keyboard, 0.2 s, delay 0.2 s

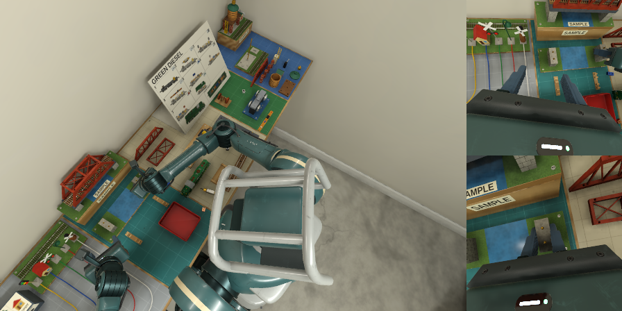R -273 1014 333, -49 83 27, 50 1 87, 23. L -319 908 76, -44 76 47, 73 1 68, 70. Base. Camera 1057, 10 90 42, 99 -11 0

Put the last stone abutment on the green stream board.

R> f3 x7
